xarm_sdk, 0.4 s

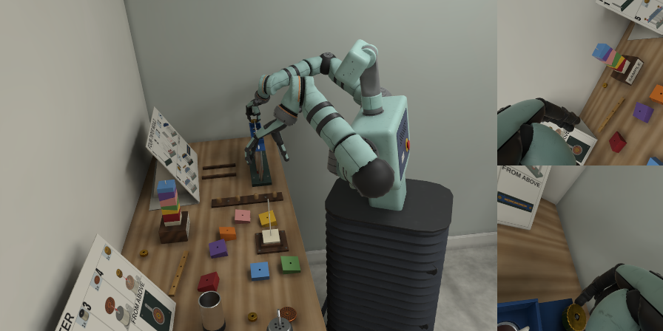R 585 -196 1050, -1 -1 -100, 92 -39 -1, 21, tips 13 16 104, 13 63 105, 5 37 59. L 247 420 1222, -9 19 -98, -93 -37 1, 81, tips 13 10 103, 18 -89 104, 3 -90 105. Base. Camera -175 1335 1748, 41 -78 -47, -90 -42 -9
right.set_servo_cartesian([584.7, -195.9, 1050.0, -179.7, 0.5, 67.0])
right.set_gripper_position(224)
right.move_thumb(12.8, 16.4, 104.1)
right.move_index(13.0, 63.0, 104.7)
right.move_middle(5.2, 37.3, 59.5)
left.set_servo_cartesian([247.0, 420.5, 1222.2, 179.4, 12.3, -68.6])
left.set_gripper_position(850)
left.move_thumb(12.7, 10.3, 103.3)
left.move_index(17.8, -89.0, 104.3)
left.move_middle(3.4, -89.5, 105.2)
base.move(0.0, 0.0, 0.0)

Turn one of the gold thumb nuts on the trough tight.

right.set_servo_cartesian([585.1, -197.2, 1049.7, -179.8, 0.0, 110.6])
right.set_gripper_position(222)
right.move_thumb(12.6, 16.0, 104.1)
right.move_index(13.0, 62.7, 104.8)
right.move_middle(5.5, 36.4, 62.6)
left.set_servo_cartesian([247.3, 420.2, 1222.3, 179.4, 12.3, -68.6])
